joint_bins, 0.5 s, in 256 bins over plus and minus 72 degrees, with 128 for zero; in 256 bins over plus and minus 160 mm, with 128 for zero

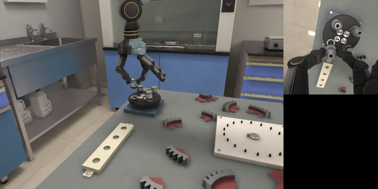R joints 49 69 40 96 -65 42 -160, 696 -243 149, 0 0 -100, -100 -10 0, 21, tips 0 -23 175, 30 126 156, 0 21 177, -30 126 155. Torso joints 901. Camera 463 552 428, 22 -89 -39, -97 -23 -3

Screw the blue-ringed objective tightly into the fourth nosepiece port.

126 133 124 125 125 124 130 11 128 128 128 128 128 128 128 128 128 128 128 128 128
